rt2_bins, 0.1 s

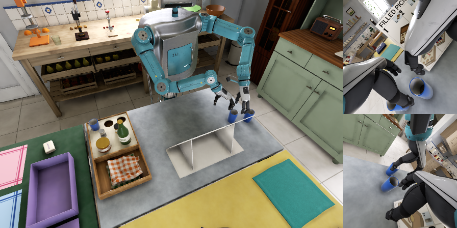R 524 48 135, 0 0 -100, 80 60 0, 76, tips 15 2 125, 21 92 126, 4 92 125. L 594 130 134, 0 0 -100, -92 39 0, 76, tips 15 -1 124, 21 -92 125, 4 -93 125. Base. Camera 1018 -693 928, -56 40 -73, 57 82 2

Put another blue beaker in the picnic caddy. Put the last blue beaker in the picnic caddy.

0 128 128 128 128 128 128 53 128 128 128 128 128 128 128 128 128 128 128 128 128 128 128 53 128 128 128 128 128 128 128 128 128 134 139 134
